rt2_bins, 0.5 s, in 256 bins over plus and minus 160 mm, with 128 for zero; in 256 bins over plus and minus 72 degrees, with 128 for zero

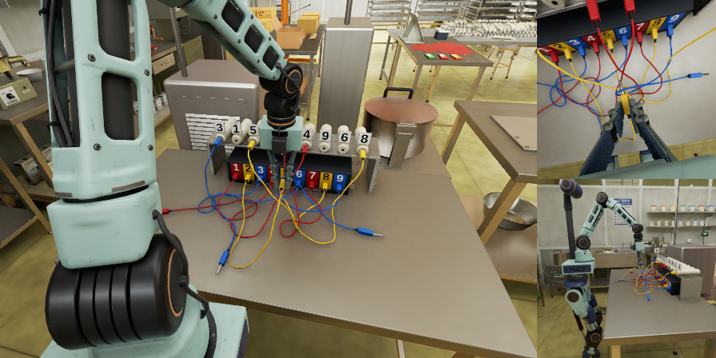R 465 -123 1019, 8 0 -100, -2 -100 0, 14. Base. Camera -110 -181 1465, 79 13 -60, 14 -99 -3

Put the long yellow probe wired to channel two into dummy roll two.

0 207 174 145 127 118 122 242 128 128 128
